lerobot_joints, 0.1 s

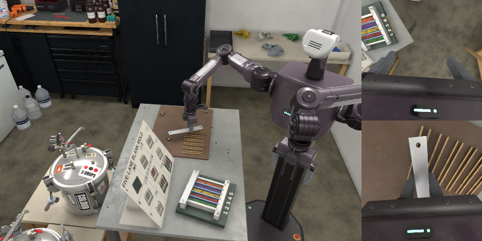R joints 85 115 -107 110 -68 -5 117, 230 -541 56, 0 0 -100, 55 83 0, 28. L joints 146 14 -132 84 -76 55 146, 511 122 403, 0 0 -100, 0 100 0, 110. Torso joints 940. Base. Camera 1259 276 1162, -59 -51 -62, -65 76 -1
{"right_j1.pos": 84.7, "right_j2.pos": 114.8, "right_j3.pos": -106.7, "right_j4.pos": 109.9, "right_j5.pos": -68.5, "right_j6.pos": -5.1, "right_j7.pos": 117.4, "right_grip.pos": 26, "left_j1.pos": 146.0, "left_j2.pos": 13.9, "left_j3.pos": -131.6, "left_j4.pos": 83.7, "left_j5.pos": -76.3, "left_j6.pos": 55.5, "left_j7.pos": 145.9, "left_grip.pos": 100, "t1.pos": 939.7, "forward.pos": 0.0, "left.pos": 0.0, "turn_left.pos": 0.0}

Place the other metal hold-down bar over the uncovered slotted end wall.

{"right_j1.pos": 86.5, "right_j2.pos": 108.3, "right_j3.pos": -105.2, "right_j4.pos": 117.5, "right_j5.pos": -72.1, "right_j6.pos": -7.4, "right_j7.pos": 124.0, "right_grip.pos": 0, "left_j1.pos": 146.0, "left_j2.pos": 14.1, "left_j3.pos": -131.5, "left_j4.pos": 83.9, "left_j5.pos": -76.3, "left_j6.pos": 55.3, "left_j7.pos": 146.0, "left_grip.pos": 100, "t1.pos": 940.2, "forward.pos": -0.1, "left.pos": -0.1, "turn_left.pos": 0.0}
